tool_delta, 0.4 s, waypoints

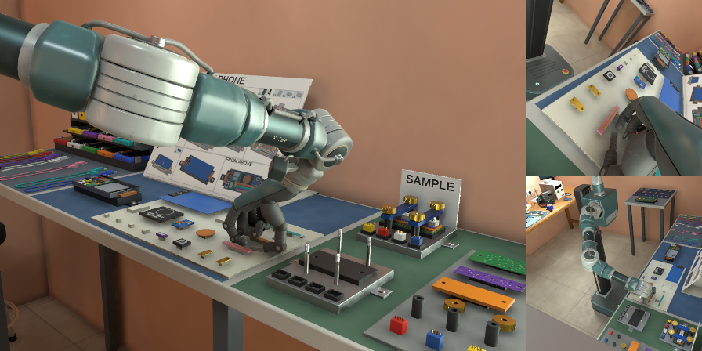R -9 329 783, 1 100 0, -87 1 50, 19, tips 17 23 106, 17 70 108, 6 44 74, -10 40 66, -21 40 59. Base. Camera 332, 0 25 97, 100 -1 0

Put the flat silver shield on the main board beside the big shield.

R500500502500500500496t501504500i501495500m501500499r500500499l500500500 B500500500
